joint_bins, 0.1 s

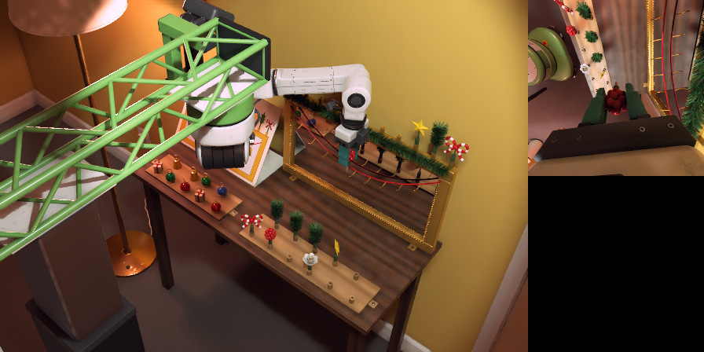R joints -45 72 85 104 -74 -99 33, 758 -65 383, -1 0 -100, 100 -1 -1, 35. Torso joints 596. Base. Camera -389 -743 1545, 55 48 -69, 65 -76 0

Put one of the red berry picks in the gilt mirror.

138 135 121 113 123 125 133 73 128 128 128 128
